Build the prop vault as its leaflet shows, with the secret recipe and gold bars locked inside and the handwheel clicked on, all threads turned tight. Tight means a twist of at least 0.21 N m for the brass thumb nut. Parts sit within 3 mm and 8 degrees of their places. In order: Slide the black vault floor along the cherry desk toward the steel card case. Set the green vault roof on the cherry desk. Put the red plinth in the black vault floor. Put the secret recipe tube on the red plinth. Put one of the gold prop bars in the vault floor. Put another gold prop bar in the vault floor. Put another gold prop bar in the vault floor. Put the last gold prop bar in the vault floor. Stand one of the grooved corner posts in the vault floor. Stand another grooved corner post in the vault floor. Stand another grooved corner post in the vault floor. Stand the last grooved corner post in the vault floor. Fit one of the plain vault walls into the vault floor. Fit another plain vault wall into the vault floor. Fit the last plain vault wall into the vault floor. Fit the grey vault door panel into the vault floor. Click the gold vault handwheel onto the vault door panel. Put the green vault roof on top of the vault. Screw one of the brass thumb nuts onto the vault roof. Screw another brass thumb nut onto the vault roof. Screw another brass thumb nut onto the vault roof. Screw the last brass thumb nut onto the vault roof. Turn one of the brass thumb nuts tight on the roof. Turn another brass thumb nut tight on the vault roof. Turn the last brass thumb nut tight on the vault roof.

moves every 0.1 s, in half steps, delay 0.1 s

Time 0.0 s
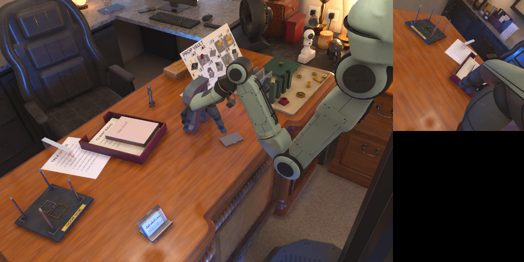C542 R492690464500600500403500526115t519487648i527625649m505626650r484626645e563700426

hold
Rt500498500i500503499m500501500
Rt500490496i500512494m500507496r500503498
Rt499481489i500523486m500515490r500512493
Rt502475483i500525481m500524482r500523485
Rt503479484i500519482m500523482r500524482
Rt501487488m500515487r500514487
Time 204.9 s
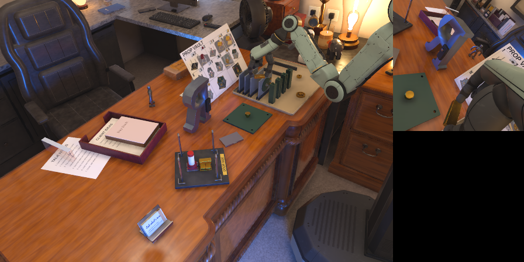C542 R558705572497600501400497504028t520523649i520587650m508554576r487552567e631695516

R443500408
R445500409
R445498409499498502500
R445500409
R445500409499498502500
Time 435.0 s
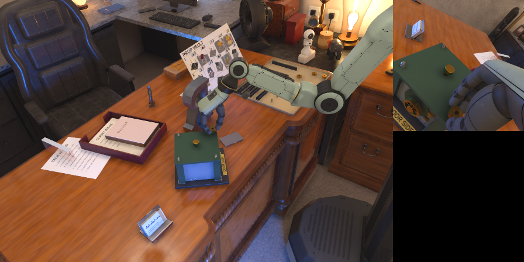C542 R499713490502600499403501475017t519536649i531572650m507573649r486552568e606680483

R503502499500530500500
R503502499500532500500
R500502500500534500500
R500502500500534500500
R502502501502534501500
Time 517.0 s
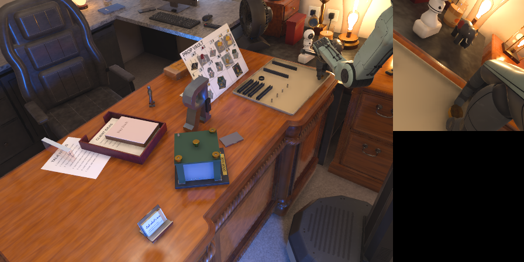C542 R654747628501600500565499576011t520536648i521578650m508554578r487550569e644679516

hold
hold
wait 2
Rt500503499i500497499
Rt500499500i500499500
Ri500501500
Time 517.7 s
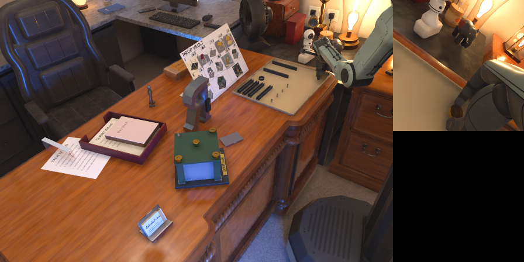C542 R654747628500600500565500576011t520535649i521579650m508554578r487550569e644679517

hold
Rt500499500i500501500
Ri500501500
Rt500496500i499504500
Rt500495500m500500501r500500501
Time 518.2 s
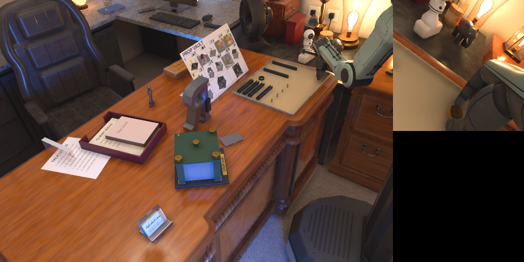C542 R654747628500600500565500576014t520534649i521580650m508554579r487550569e644679517

Rm500498504r500499505
Rm500499504r500499507
R498494499r500499507
R498482499m500500503r500499505
R500474500r500499503
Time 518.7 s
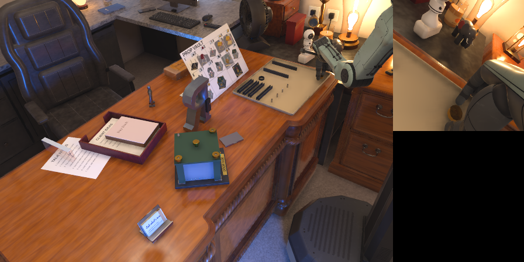C542 R654746628500600500565500576020t520529649i520584650m508552582r487549577e644679516

R500474500m500500503
R500472500500496500500m500500503r500500501
R500464500500488500500
R502466501500482500500m500500503
R502480501500480500500
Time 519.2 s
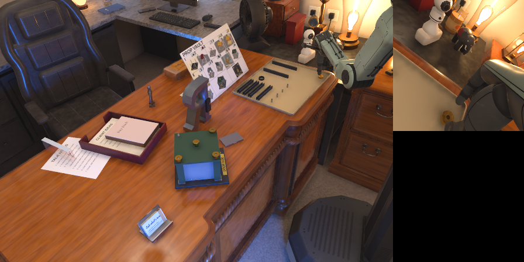C542 R654737628500600500560500580020t520529649i520584650m508552587r487548579e644680515

R502492501500484500500m499501503
hold
hold
R498500499
hold
hold
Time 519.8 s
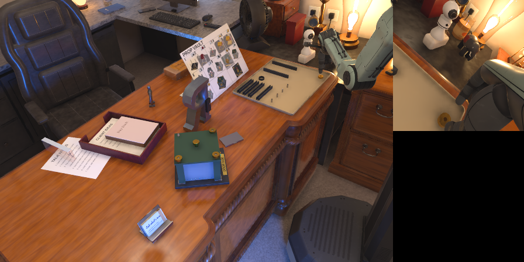C542 R654736628500600500553500585020t520529649i520584650m508553590r487548579e646681514

hold
R501500498
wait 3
Rt500498501i500502501m500500501
Rt500490502i501511502m500501511
Rt500476502i503522502m499517540
Rt500469500i506530500m498543555
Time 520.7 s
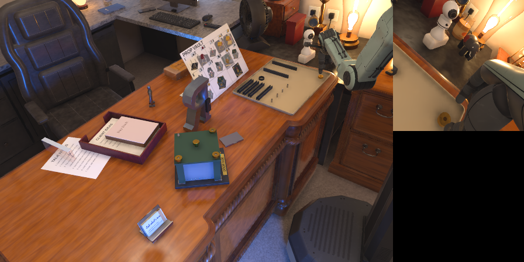C542 R654736628500600500553500585029t519523650i520591652m508552597r487548579e646681513

Rt500470497i506529497m500567545
Rt500480496i508519496m502549521
Rm502529502
Ri503503499m501513499
Ri501501500
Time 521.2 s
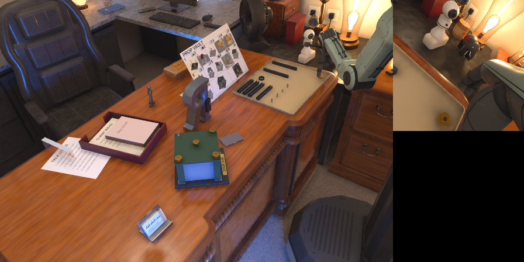C542 R654736628500600500553500585115t519488648i530625649m508618650r487548579e646681513

hold
hold
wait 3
R500500500500498500500t500502501i500497501m500498500
R500500500500496500500t500505501i500495501
R500498500500494500500t500506502i500497501
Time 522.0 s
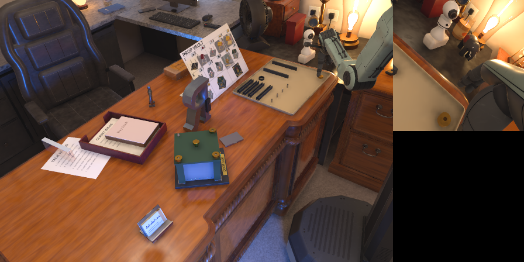C542 R654736628500600500553500585115t519487647i531625649m508625649r487548579e646681513

R501498498500494500500t500509502i500497501m500498501r500500499
R501498498500494500500t500502500i500499500m500498500r500500501
R500498500500494500500t500503499i500496499m500495500
R499498502500496500500t500501499i500497499r500500501
R500498500500496500500t500504500i500496500m500495500
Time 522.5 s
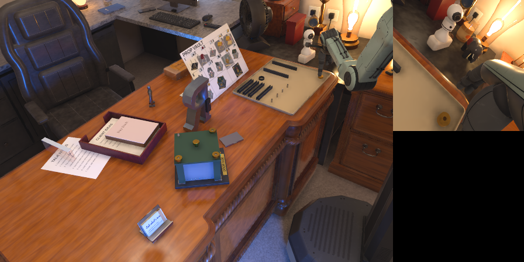C542 R654735627500600500548500588105t519495649i531619650m508621650r487548580e646681513

R500498500500494500500t500504500i500495500m500495500
R500498500500494500500t500505500i500494500m500495500
R502498501500494500500t500504500m500495500
R502500501500494500500t500504500i500495500m500495500
R501500498500494500500t500504500i500496500m500495500
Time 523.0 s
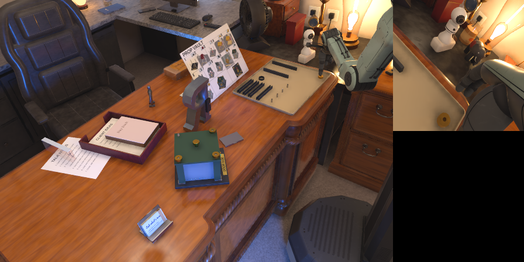C542 R654735628500600500544500590092t520501649i530612650m508614650r487548580e647681512

R499498497500496500500t500505500i500495500m500495500
R500498500500496500500t500504500i500496500m500495500
R499500502500494500500t500502500i500498500m500499500
R500500500500494500500t500506500i500496500m500497500r500500498
R500498500500494500500t500502500r500500499
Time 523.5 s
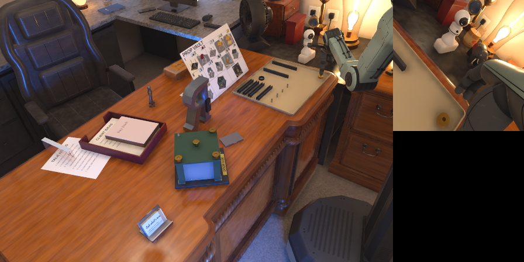C542 R654735628500600500538500592079t520507649i530605650m508606650r487548580e647681512

R500498500502494501500t500504500i500495500m500495500
R500498500502496501500t500504500i500495500m500495500r500500501
R500500500500496500500i500495500m500495500
R500500500500494500500t500504500i500495500m500495500
R500500500500494500500t500504500i500495500m500495500
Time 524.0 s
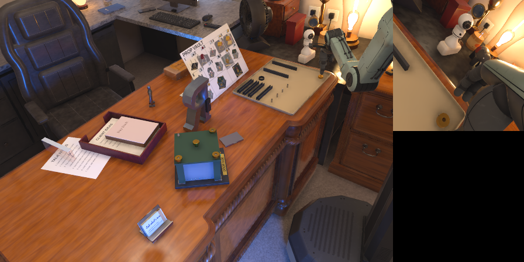C542 R654734628500600500534500594067t520513649i530598650m508600650r487548580e648682512

R501500498500494500500t500504500i500495500m500495500
R500500500500496500500t500504500i500495500m501495500
R500500500500496500500t500504500i500495500m501495500
R500500500500494500500t500504500i500496500m500495500
R500500500500494500500t500504500i500496500m500495500
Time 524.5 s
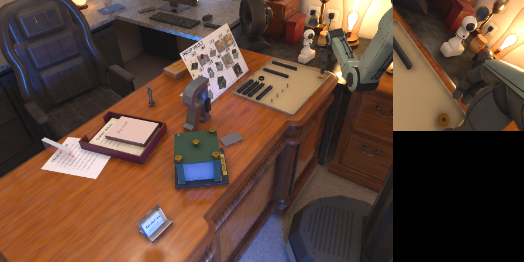C542 R654734628500600500529500596054t520518649i530591650m508593650r487548580e648682511

R500502500500494500500t500504500i500496500m500495500
R500502500500494500500t500504500i500496500m500495500
R500502500500494500500t500504500i500496500m500495500
R500504500500496500500t500504500i500496500m500495500
R500508500500496500500t500505500i500496500m500496500
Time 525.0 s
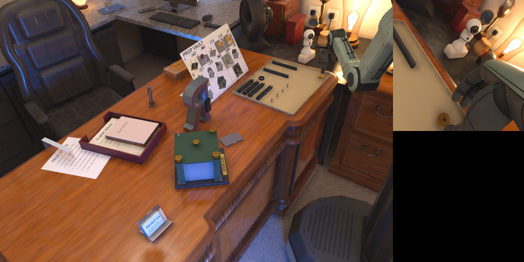C542 R654735628500600500523500597041t520524649i530584650m508585650r487548580e649682511

R500510500500496500500t500505500
Rt500505500
Ri500499500m500498500
Rt500506498i500496499m500496499r500500497
Rt500501500i501500500m500499500r500499500
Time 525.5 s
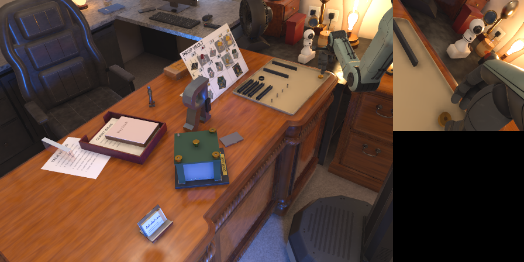C542 R654737628500600500521500598031t520530649i530580650m508581650r487548580e649682511

R500502500m500502500r500500501
R500514500
R502526501i500501500
R502536501499500502500
R500540500
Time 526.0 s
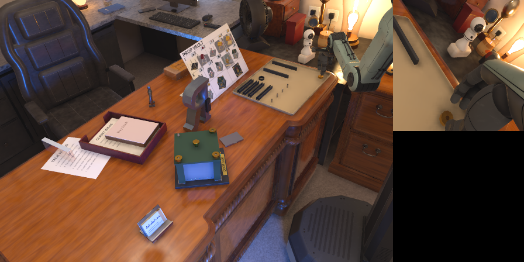C542 R654740628500600500521500598029t520532649i531580650m508581650r487548580e649682511

R501534498
R501522498
R500510500
hold
hold
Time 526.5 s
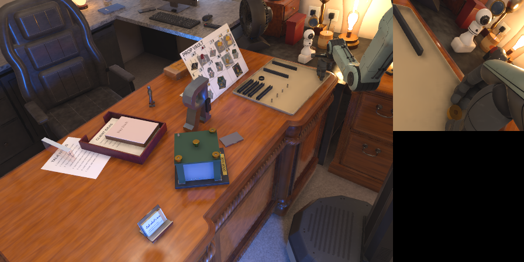C542 R655747628499600500521500598030t520532649i531580650m508581650r487548580e649681512

Rt500502500i500499500m500499500
Rt500506500i500496500m500496500
hold
Rt500506499i500496500m500496500
Rt500505499i500496500m500495500
Rt500500499i500499500
Rt500503499m500499499r500500499
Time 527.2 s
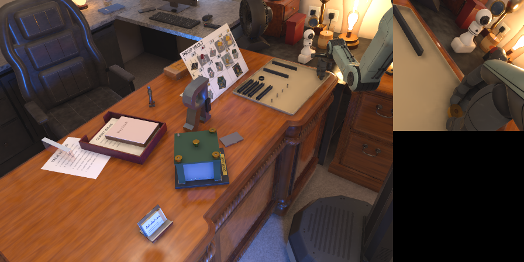C542 R655747628500600500521500598021t520536649i531576650m508577650r487548580e649681512

Rt501509498i499498499m500498498r500500497
Rt501510498i499497499r500500496
hold
Ri499496499m500496499r500500496
hold
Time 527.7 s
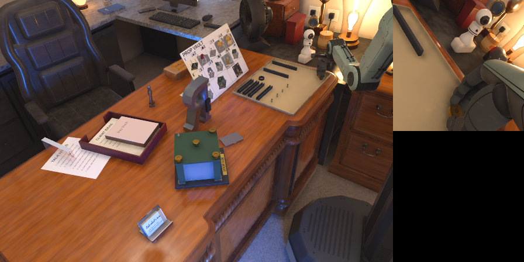C542 R655747628500600500521500598019t520538648i531576650m508577649r487548576e649681512

Rr500500497
R500498500t500508498r500501497
R500486500t500509498i499495499r500501497
R500468500r500501497
R500450500t501509498r500501497
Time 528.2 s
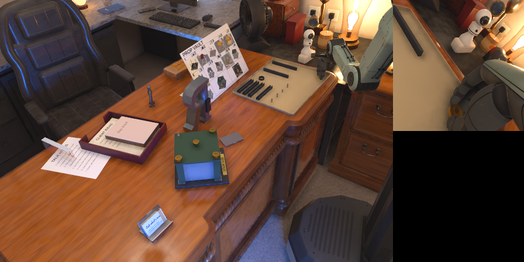C542 R655747628500600500521500598019t520538648i531576650m508576650r487549572e649681512

R498438499m499495498r500501497
R496420498t501510497r500501498
R496404495500498500500t502511497i499494498m500494498r500502499
R486400488500494500500t502512497m500494498
R473408479498490499500
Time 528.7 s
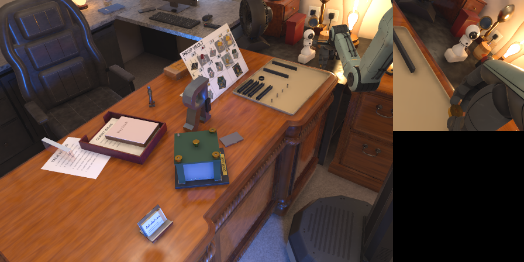C542 R654727627500600501520499598018t519538648i530576650m508576649r487551568e649682511

R455424466498486499500
R440440456497482501500
R426462447497476501500
R419478440497474501500
R414492436497472501500
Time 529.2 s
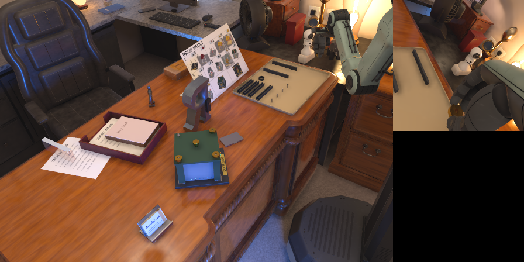C542 R641708618500600501506499600018t520538648i530576650m508576649r487552568e646683507

R414498436499472502500
R413502433499472502500
R413502433497472501500
R413502435497470501500
R412502436499472502500
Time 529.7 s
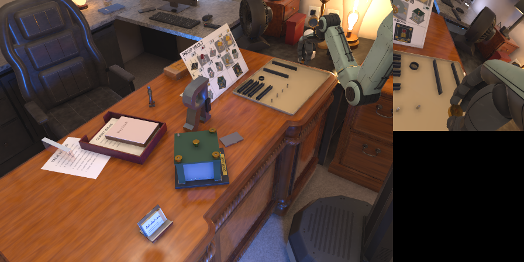C542 R617706600500600500480500598018t520538648i530576650m508576649r487552568e643687495

R413502435499472502500
R413500433499472502500
R413502433497472501500
R413502435497472501500
R413502435499470502500
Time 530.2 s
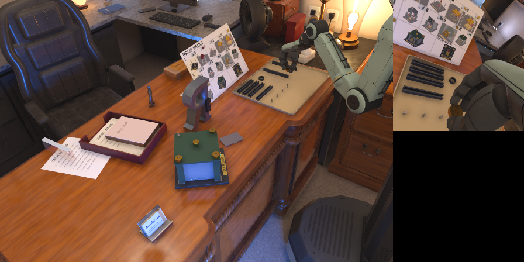C542 R594706583501600501455500590018t520538648i530576650m508576649r487552568e641688487

R413502435499470502500
R413500435499472502500
R413500435498472504500t500511497
R414500436498472504500
R414500436499472502500
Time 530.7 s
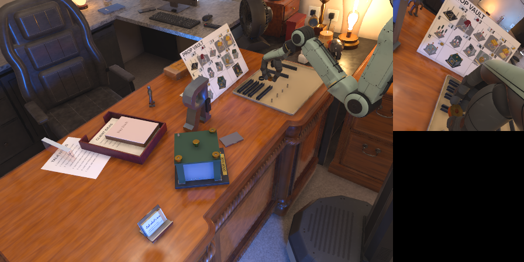C542 R570707565500600500433500574018t519538648i530576650m508576649r487552568e639688484

R413500435499472502500
R413500435497472501500
R413502435497472501500
R412500436499472502500
R413500435499472502500
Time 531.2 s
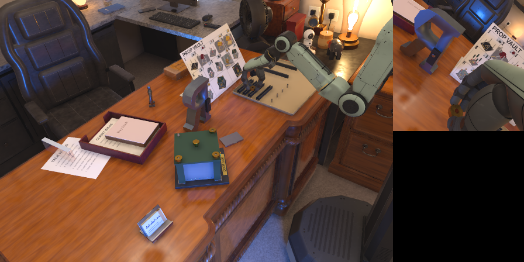C542 R549706550501600500418501557018t519538648i530576650m508576649r487552568e632687486

R413500435499472502500
R413500435499472502500
R413500435499472502500
R413500435499472502500
R413500435498472504500
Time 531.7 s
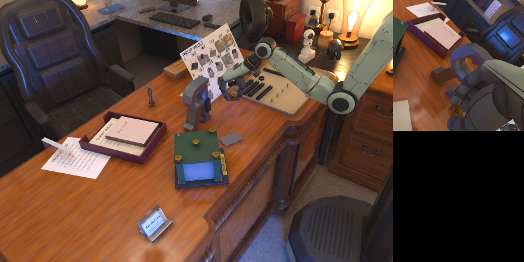C542 R522707531501600500405501531018t519538648i530576650m508576649r487552568e620684488

R413500435498472504500
R413500433499472502500
R413500433499472502500
R413500435499472502500
R413500435499472502500t502511497
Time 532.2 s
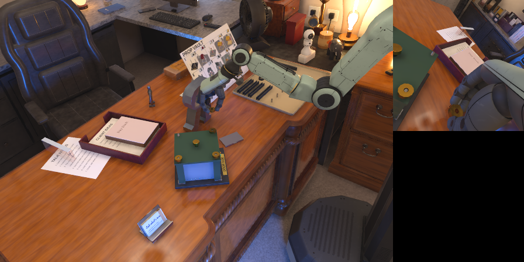C542 R499707513501600500400501505018t519538648i530576650m508576649r487552568e605678488

R414500436499472502500
R418500437499474502500
R420502441499474502500
R429506446498478504500
R437510452498480504500
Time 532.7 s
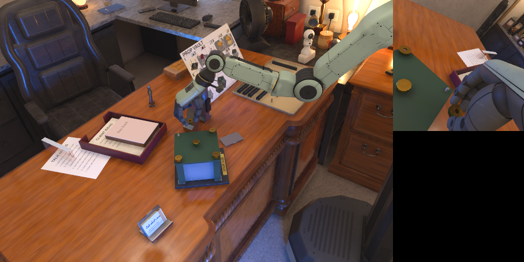C542 R478707498501600500402501482018t519538648i530576650m508576649r487552568e585667488

R456514467499486502500
R474514481499492502500
R489510492
R497504496
hold
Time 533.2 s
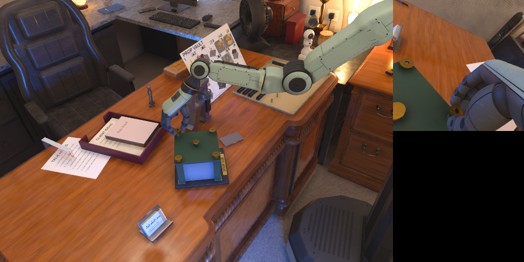C542 R465710489501600499405501468018t519538648i530576650m508576649r487552568e576659487

hold
hold
hold
R499500502
R498500504
hold
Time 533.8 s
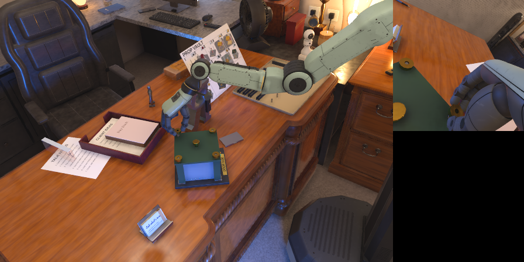C542 R465711489500600499405500469018t519538648i530576650m508576649r487552568e576659487

hold
hold
R502504501
R502510501501500503500
R502512501501504503500
R500510500499510502500
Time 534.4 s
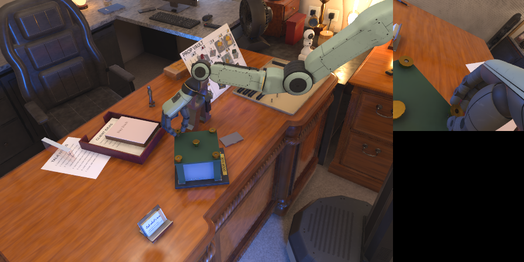C542 R465712489499600500405499469018t519538648i530576650m508576649r487552568e577659487

R500508500500516500500
R501506498500522500500
R501504498500526500500
R501502498502530501500
R502502501502532501500
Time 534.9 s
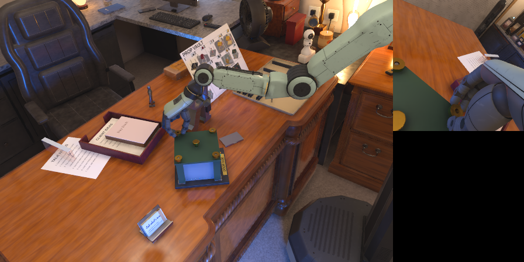C542 R465714489499600499401499485018t519538648i531576650m508576649r487552568e579662484

R502502501500534500500
R500502500500534500500
R500502500501532498500
R502502501501528498500
R502502501500524500500
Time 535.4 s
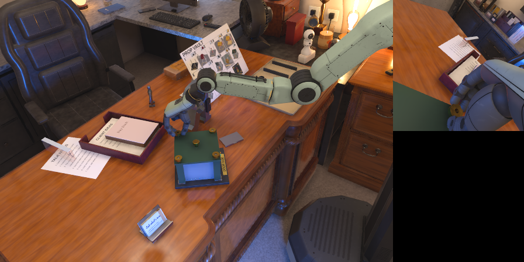C542 R465714489499600500402499519018t519538648i531576650m508576649r487552568e582665480

hold
hold
R502502501501500498500
hold
R499502502t502508498m500496498
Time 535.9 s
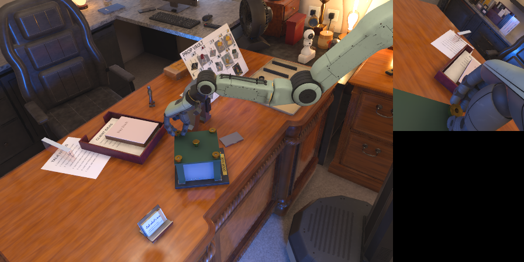C542 R465714489499600500404499527018t519539648i531576650m508575649r487552568e582665478

R494502503t501503500i500498500m500499500
R486500504501500498500t500499500i500501500m500501500
R483500502
R479502498i500502500m500502500
R471502487500498500500t500504499i500502500m500502500
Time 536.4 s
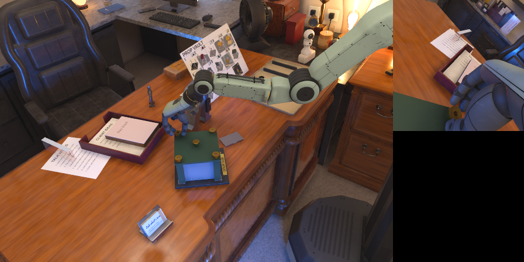C542 R463714489500600500404500527026t519531649i531577650m508576649r487552568e579663478

R465500481500496500500t501505498i500504500m500504500
R455500487499494502500t503504498i500507500m500507500r500498503
R451498503501494503500t502505498i500508501m500507501r500497507
R459496526501494503500i500505500r500497508
R478496540i500502500m500503500r500498508
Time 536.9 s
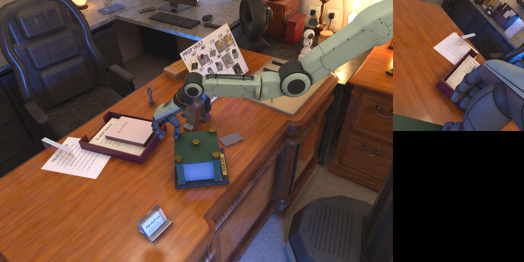C542 R454714487501600501403501524037t522528648i531585650m508584650r487550572e571654478

R507496547499496502500t496501499
R527498539499494502500t495498500m500501500r500500503
R540502519500494500500t495495500
R542502493500494500500t497494501r500500501
R530502470500494500500t500496501
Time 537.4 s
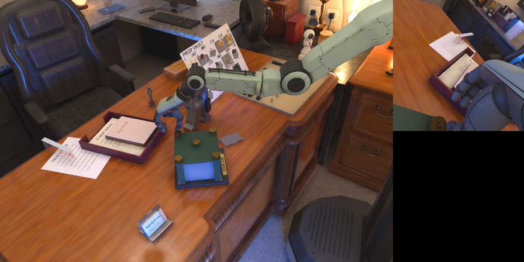C542 R458714495500600500402500520037t518530647i531586650m508586650r487549579e573656482

R515500460t502497501
R495500459500496500500t504498501
R478500461500494500500t506500501
R463498476t507504501
R454498493500496500500t505507500
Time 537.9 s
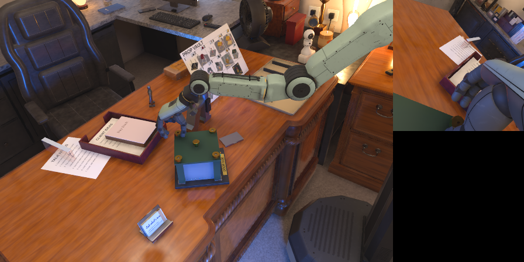C542 R460714487500600500401500516047t517520649i531586650m508586650r487548579e576660479

R460498519500494500500t502510499
R475496539t499509499
R499498547499496502500t496505499
R522498544499494502500t494501500
R539500525t493497500
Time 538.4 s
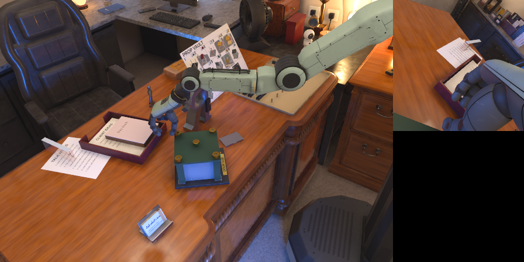C542 R453714493500600500401500512032t524534648i531586650m508586650r487548579e568651482

R543502500500494500500t495494501
R534504475500494500500t497493501
R519502460500494500500t499493501
R501502455t503494501
R482500458498496499500t506497500
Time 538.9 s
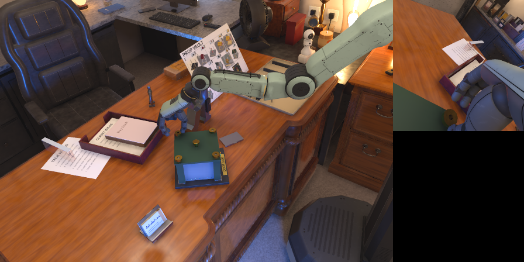C542 R461714490500600500400500508042t513525649i531586650m508586650r487548579e577661482

R465498472498496499500t508502500
R455498491500496500500t507506500
R457498516502496501500t503509499
R469496536501494503500t499510499
R495496547499494502500t496508499
